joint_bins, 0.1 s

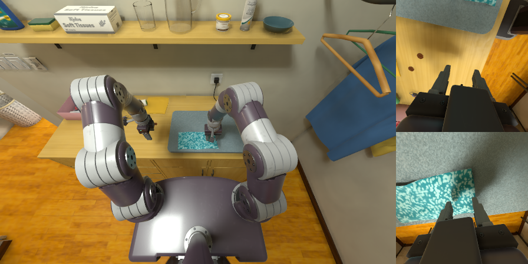R joints -16 29 37 90 -1 25 15, 429 -84 953, 0 0 -100, 2 -100 0, 48. L joints 14 20 34 95 -1 31 -104, 424 283 1011, 0 1 -100, -100 0 0, 54. Torso joints 812. Base. Head 0 57. Camera 13 1 1674, 54 0 -84, 0 -100 0

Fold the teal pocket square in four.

129 128 128 128 128 127 127 130 128 128 128 128 128 128 128 147 128 128 128 128 128 128
